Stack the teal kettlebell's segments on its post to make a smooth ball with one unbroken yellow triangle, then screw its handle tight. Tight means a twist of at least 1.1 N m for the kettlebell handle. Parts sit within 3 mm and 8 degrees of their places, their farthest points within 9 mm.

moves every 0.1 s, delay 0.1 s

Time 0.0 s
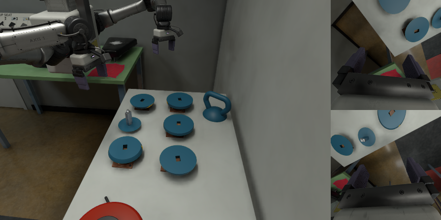C536 R434590415507600497461500408094e359551377 L496598513499600491423494436094e479550597

hold
R500499500 L500499500
R500495500e500495500 L500495500e500495500
R500489500e500488500 L500489500e500489500
R500483500e500482500 L500483500e500483500
R500479500e500480500 L500479500e500479500
R500475500e500478500 L500475500e499477500
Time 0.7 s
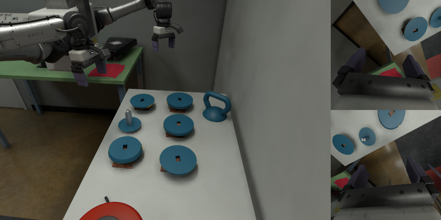C536 R434585415507600497461500408094e359546377 L496594513499600491423494436094e479546597

R500474500e501478500 L500474500e499477500
R500476500e501478500 L500476500e500478500
R500477500e500478500 L500477500e500477500
R500478500e500478500 L500478500e500478500
R500479500e500478500 L500479500e500478500
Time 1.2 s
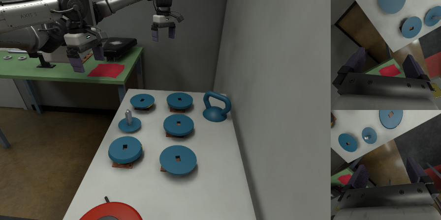C536 R434572415507600497461500408094e359535377 L496581513499600491423494436094e479534597

R500480500e500478500 L500479500e500479500
R500479500e500479500 L500478500e500478500
R500479500e500479500 L500479500e500479500
R500478500e500479500 L500479500e500479500
R500479500e500479500 L500479500e500479500
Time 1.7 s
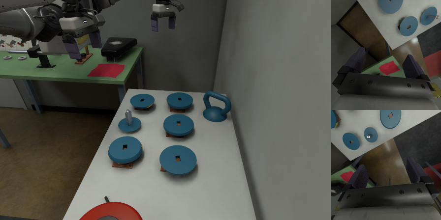C536 R434561415507600497461500408094e359523377 L496569513499600491423494436094e479523597

R500478500e500479500 L500478500e500478500
R500479500e500479500 L500479500e500479500
R500480500e500479500 L500480500e500480500
R500480500e500479500 L500480500e500480500
R500480500e500479500 L500480500e500479500
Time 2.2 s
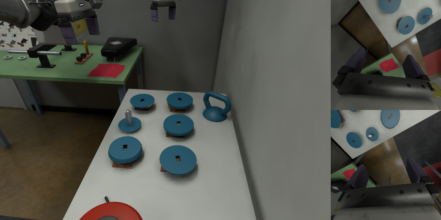C536 R434550415507600497461500408094e359512377 L496558513499600491423494436094e479512597

R500480500e500479500 L500480500e500479500
R500479500e500479500 L500480500e500479500
R500481500e500479500 L500481500e500480500
R500486500e500481500 L500486500e501483500
R500492500e500487500 L500491500e501489500
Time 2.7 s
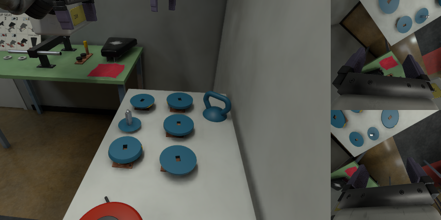C536 R434539415507600497461500408094e359501377 L496548513499600491423494436094e479501597

hold
R500499500
hold
hold
hold
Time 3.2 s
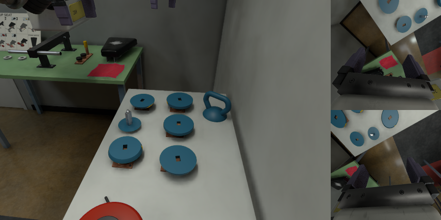C536 R434537415507600497461500408094e359498377 L496546513499600491423494436094e479498597

B500500499
B503500493
B507500483
B511500471
B515500460
B519501450
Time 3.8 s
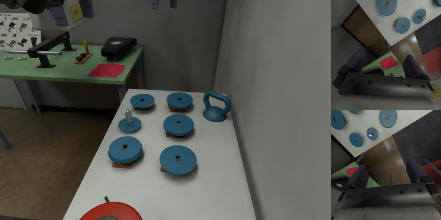C536 R431537411507600497456501410094e352498378 L498545506499600491420494441094e488498589

B522502442
B525503435
B528505428
B530506422
B532508419
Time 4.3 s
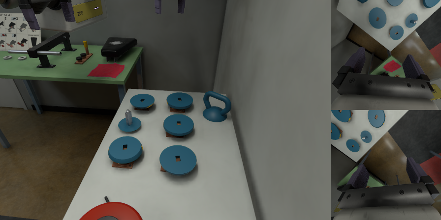C536 R418537402507600496439501421094e336498384 L503546481497600492409494459094e509498566

B532511418
B531513418
B530514419
B527515423
B524515428
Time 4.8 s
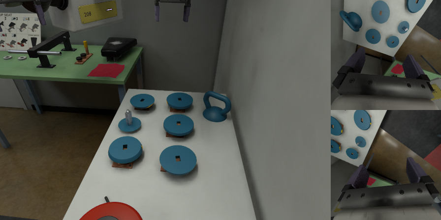C536 R399537397505600494418501443094e315498404 L504545447495600493401494487094e534498527

B521515433
B519515440
B515513449
B511511459
B508508469
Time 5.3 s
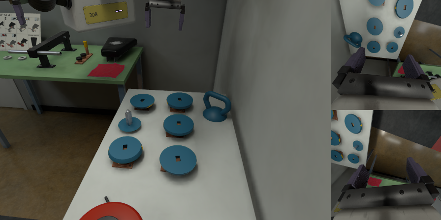C536 R384537400504600493407501463094e304498427 L497545425493600494401494510094e545498495

B505505480
B502503491
hold
hold
hold
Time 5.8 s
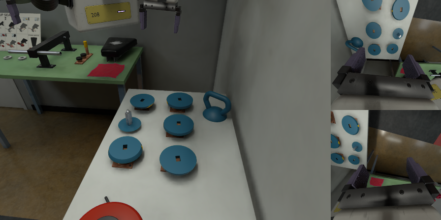C536 R379537403503600493405501470094e301498435 L494546420493600495402494517094e547498487

hold
hold
R501504497499500500500 L499503501500502503500
R502510493 L497506502499505508500
R505519488497500500500 L495511505498510516500
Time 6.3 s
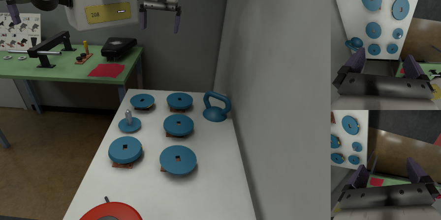C536 R379538402503600492405500470094e301498434 L494546420491600495402493518094e547499487

R508528484495501500500 L493516507496513523500
R511537480494501500500 L491522509493515529500
R512544479494500500500 L490524511491515534500
R515548481493500499500 L489525512488513536500
R517549484492500498500 L489525511486508536500
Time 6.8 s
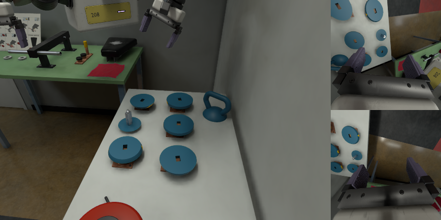C536 R384554394503599484405498470094e304508425 L490555424449586493420456542094e558520496

R518548488492500497500 L490525510485503534500
R519549492493499497500 L492525510484498533500
R521549496493499496500 L493525510483493530500
R524549501492499495500 L493526510484488528500
R525548506492499494500 L494527510486483525500
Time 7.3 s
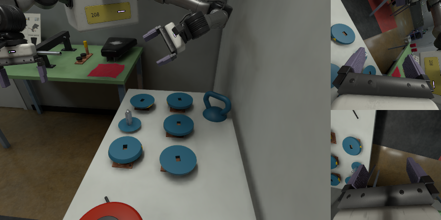C536 R393579388508596472405499470094e309533416 L485568429410538476456434561094e561556514

R526546510493499493500 L495528509488479521500
R527544515493499491500 L496530509491475517500
R528541519493500490500 L497531509494471512500
R528537525493500490500 L497533509499469507500
R530534528494500489500 L498534509503469503500
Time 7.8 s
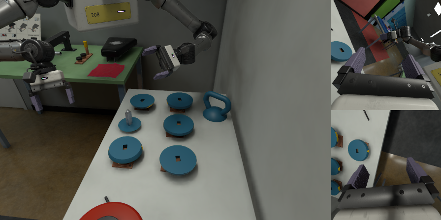C536 R407603394521589460406508468094e316559418 L483583434422499438455432557094e551584538

R530529530494500488500 L499534509507470498500e508491510
R529523532494500488500e512544529 L500533510511472494500e517478492
R529518536494501487500e512543534 L502536510518474489500e518475477
R529514540495502485500e513542538 L501540512523477486500e511483469
R528509540495502485500 L499542514527482483500
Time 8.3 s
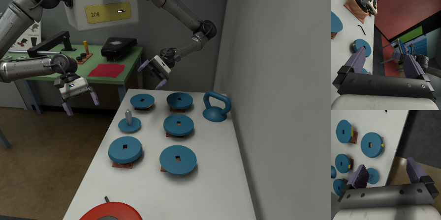C536 R422617411539578451409525467094e323583431 L482600439464515408430430516094e553580541

R525503538495503486500 L498539515529487483500
R520499530496502488500 L499529512525492486500
R513498521497502492500 L500520509518496490500
R507499511498501496500 L499511504510499495500
R503500505 L499505501505500498500
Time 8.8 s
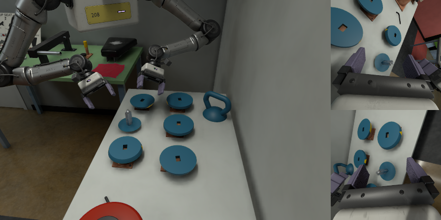C536 R434619428553564444415542469094e328599449 L482618446492559419415453474094e554577525

R501500501500500499500
hold
L500500500
hold
hold
R501501503500500500495 L501501503500499500495
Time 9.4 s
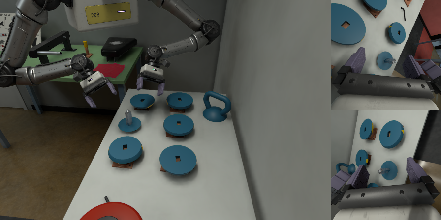C536 R435619429553563443416544469094e329600451 L481619446494562422415456472094e553577524

R503502508500500499482 L502503508500499500482
R506505516 L504506515500500501500
R508508523500500499468 L505508521499500501469
R509510527500501499500 L506509525499500501500
R509511528500501498469 L506510527499500501473
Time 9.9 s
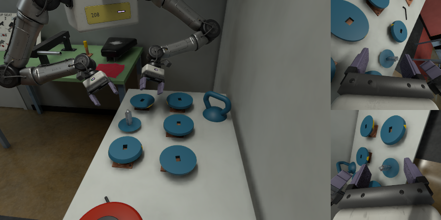C536 R437621435554562443416545469078e331602456 L483621451494562422415455472074e554577530

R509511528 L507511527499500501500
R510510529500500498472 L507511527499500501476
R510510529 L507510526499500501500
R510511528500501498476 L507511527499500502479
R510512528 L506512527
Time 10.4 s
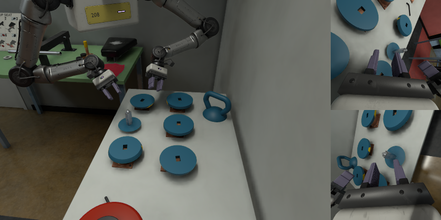C536 R442626450555560442417547470033e335608469 L486626465493560421416453472032e556577545

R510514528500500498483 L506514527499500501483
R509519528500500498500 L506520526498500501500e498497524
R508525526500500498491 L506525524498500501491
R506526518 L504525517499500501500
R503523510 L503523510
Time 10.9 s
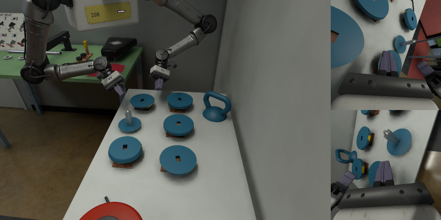C536 R447637466557558442419550471000e340610483 L490637480491558419417450474000e554576560

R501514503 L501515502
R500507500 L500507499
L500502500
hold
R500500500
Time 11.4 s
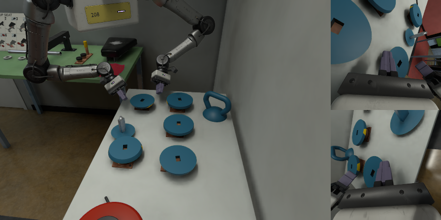C536 R448642467557558442419550470000e340610483 L490642482491558419417450474000e553578561

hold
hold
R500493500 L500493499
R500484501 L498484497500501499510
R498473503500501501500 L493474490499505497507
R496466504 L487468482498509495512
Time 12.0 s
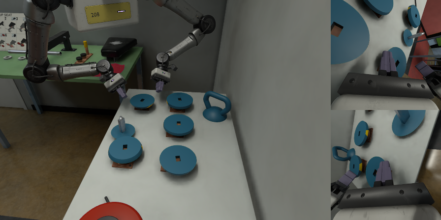C536 R447638467557558442419550470000e340610484 L490638481490558419417451475000e554576561

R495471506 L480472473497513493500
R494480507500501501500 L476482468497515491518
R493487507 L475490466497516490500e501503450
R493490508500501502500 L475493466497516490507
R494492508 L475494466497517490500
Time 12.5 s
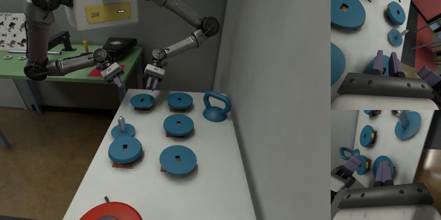C536 R444626471555559441417549472000e339609488 L479628466479556420407464499023e556576544

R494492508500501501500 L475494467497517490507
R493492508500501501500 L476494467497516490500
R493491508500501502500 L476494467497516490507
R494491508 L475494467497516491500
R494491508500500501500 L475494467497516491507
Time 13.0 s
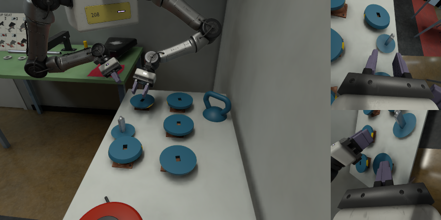C536 R441621476552561440415546473000e337607494 L464624447464557426407483532039e552572511

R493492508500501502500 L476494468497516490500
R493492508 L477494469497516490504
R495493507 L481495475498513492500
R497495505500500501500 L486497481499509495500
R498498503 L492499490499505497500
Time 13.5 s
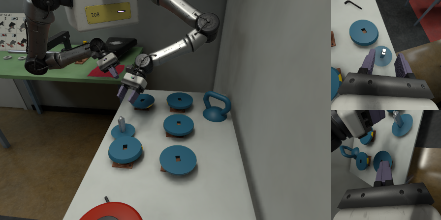C536 R438618479550562440414544474000e335605497 L454622433456560433415498553050e546563491

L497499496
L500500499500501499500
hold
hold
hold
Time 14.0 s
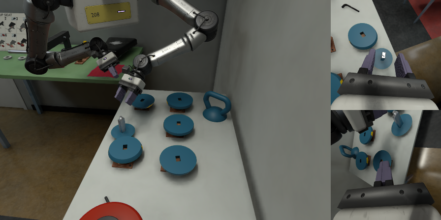C536 R437617479550563440414544474000e335605498 L453622431455560434417500556050e543560487

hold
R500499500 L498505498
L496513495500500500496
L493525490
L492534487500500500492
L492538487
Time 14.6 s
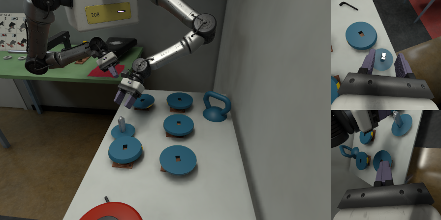C536 R437617479550563440414544474000e335605498 L451627429455560434417500556050e541564486

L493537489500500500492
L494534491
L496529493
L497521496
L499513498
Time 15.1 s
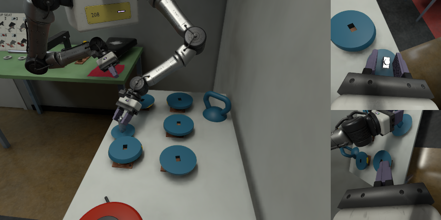C536 R437617479550563440414544474000e335605498 L448646423455560434418500557039e530578487

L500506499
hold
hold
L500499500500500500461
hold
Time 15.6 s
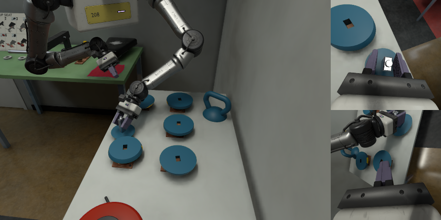C536 R437617479550563440414544474000e335605498 L447649422455560434417500556039e530579487

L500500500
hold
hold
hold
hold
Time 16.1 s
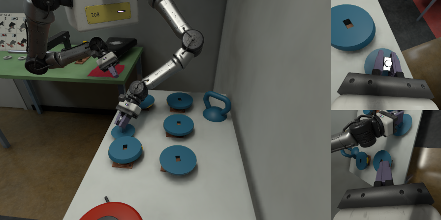C536 R437617480550563440414544474000e335605498 L447649423455560434418500557015e530579487

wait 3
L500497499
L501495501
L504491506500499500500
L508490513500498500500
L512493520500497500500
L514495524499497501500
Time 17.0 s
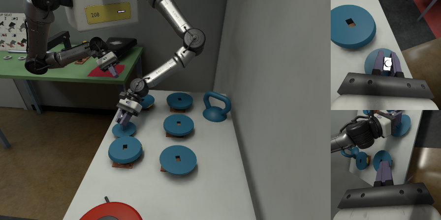C536 R437617479550563440414544474000e335605498 L449647425456561434417500555015e532578488

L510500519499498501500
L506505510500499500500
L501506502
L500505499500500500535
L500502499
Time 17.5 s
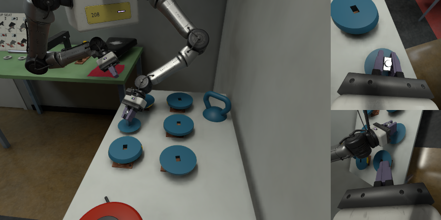C536 R437617479550563440414544474000e335605498 L453649433458560432415500552015e536581496

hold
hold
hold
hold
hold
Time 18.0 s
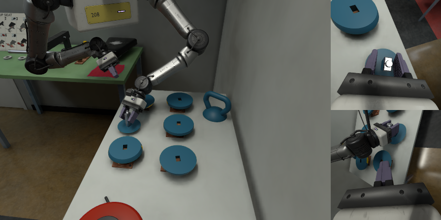C536 R437617479550563440414544474000e335605498 L453649432458560432415500553045e536581496

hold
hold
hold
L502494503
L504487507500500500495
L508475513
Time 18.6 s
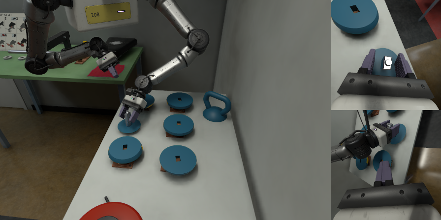C536 R437617479550563440414544474000e335605498 L454647433458560432415500553050e537580496

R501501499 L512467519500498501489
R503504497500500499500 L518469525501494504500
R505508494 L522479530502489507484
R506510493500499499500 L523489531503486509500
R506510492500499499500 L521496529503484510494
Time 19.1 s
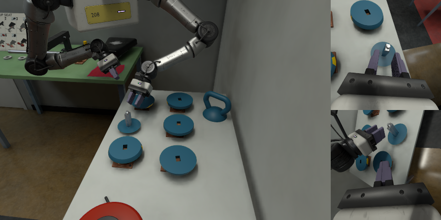C536 R439620477551562440415545474000e336606495 L463633447463559428409492540032e550575511

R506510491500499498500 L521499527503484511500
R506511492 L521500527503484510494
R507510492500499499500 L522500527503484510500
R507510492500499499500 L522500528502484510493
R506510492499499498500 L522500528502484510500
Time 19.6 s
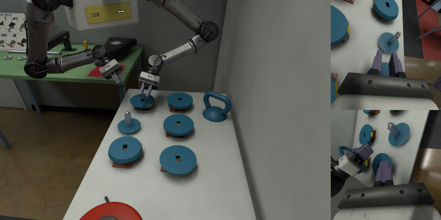C536 R442625473553561441416547473000e337608492 L473633460473557423405474515016e553579530

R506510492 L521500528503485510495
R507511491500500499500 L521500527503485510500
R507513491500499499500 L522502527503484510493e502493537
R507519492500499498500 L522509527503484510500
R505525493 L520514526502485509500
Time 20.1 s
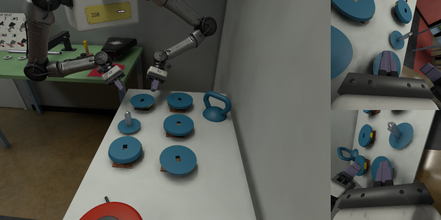C536 R446631469556559441418549471000e339609487 L485634475485557419411457486000e554578553

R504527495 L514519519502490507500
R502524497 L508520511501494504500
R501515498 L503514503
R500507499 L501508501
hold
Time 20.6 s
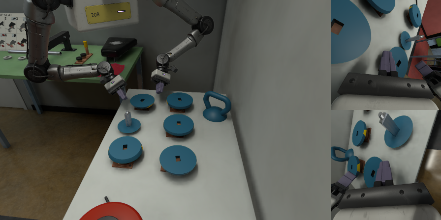C536 R447642467556558441418550471000e340610485 L490642482491558419418450474000e552578564

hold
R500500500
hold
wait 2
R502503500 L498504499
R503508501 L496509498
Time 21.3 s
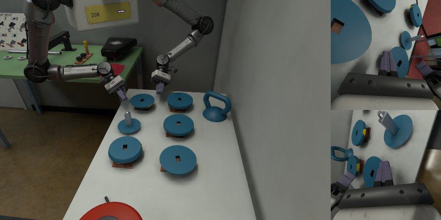C536 R448643467556558441418550471000e340610485 L490642482491558419417450474000e552578564

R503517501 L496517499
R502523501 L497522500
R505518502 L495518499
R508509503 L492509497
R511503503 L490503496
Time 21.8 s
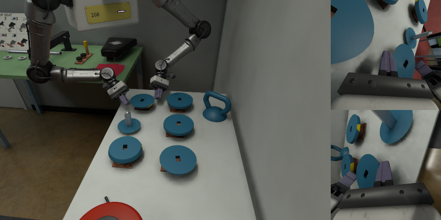C536 R450651468556558441418550471000e343611485 L487651481491558419417450474000e549583562

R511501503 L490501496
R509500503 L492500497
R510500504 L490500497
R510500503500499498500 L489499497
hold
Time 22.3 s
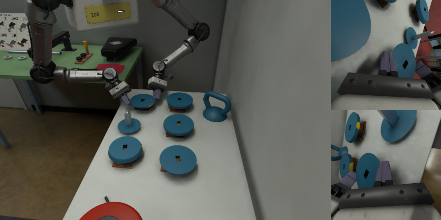C536 R452651468555559441417548471000e346612486 L486651480493559419417452472000e547586561

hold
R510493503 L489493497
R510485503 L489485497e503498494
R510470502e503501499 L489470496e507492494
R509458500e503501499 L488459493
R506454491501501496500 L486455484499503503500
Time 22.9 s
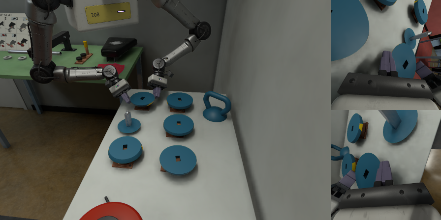C536 R452646469554559440417547471000e346612486 L486646480494559420417453472000e549584560

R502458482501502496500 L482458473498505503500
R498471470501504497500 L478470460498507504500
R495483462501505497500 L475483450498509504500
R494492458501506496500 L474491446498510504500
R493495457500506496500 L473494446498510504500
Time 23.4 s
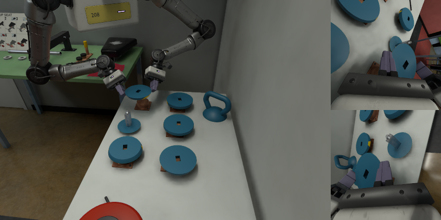C536 R447631457550560437415547477000e343612482 L483631466490560421415453476000e553582547

R493496458500506496500 L473495447498510504500
R494495459501505496500 L473495449498509504500e490500446
R496495465501504496500 L475495458498508503500e490498454
R499496474500503496500 L478495468499507503500e491498466
R503497487 L482496483
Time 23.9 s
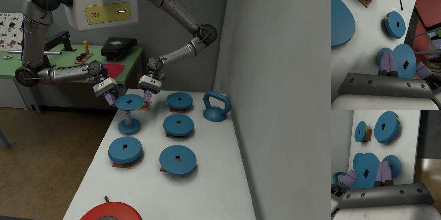C536 R440630436543559432413547486000e339610471 L476631441481559422413453486000e550581522

R506497495 L485496493499504504500
R508496498501500497500 L486496498
hold
hold
L487496499
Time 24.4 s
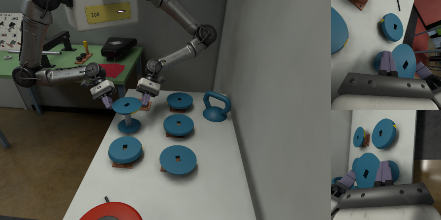C536 R438631432541559431412547489000e338609469 L474631436479560423413453488000e548581517

R509496500
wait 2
R508499500500498496500 L486498500
R507502500 L485502501
R506506499500497496500 L484506501499502504500
R506508499 L484508501499501504500
